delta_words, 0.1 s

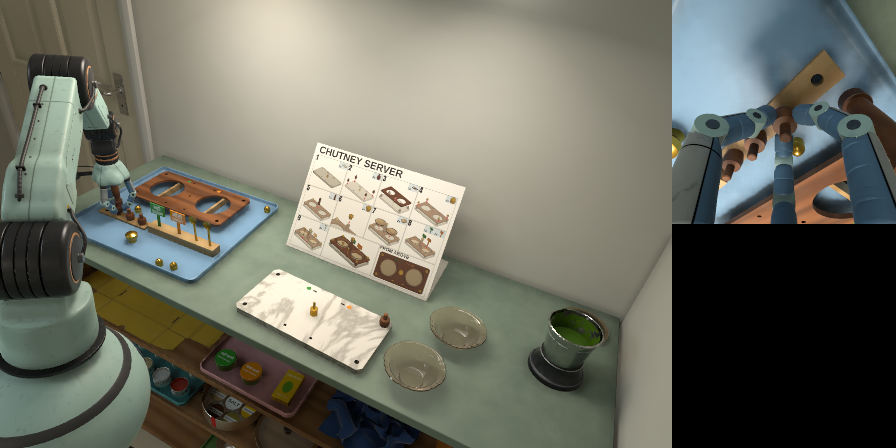R -576 793 1182, 0 100 0, 21 0 98, 18, tips 0 -16 146, 15 9 146, -15 8 146. Base. Camera 831, 4 56 83, 100 -7 0

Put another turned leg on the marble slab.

R right 6 up 23 near 12 cw 1 close 15t500514493i483490490m517490490 B500500500
